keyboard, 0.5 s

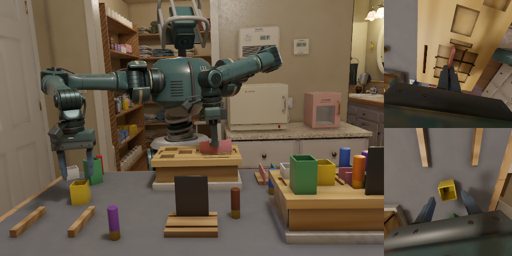R -342 262 780, 0 100 0, -99 0 -14, 62. L 66 223 907, 5 100 0, 6 0 100, 3. Base. Camera 365, -1 18 98, 100 4 0

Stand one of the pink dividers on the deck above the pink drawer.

L> d1 f13 j3 x3
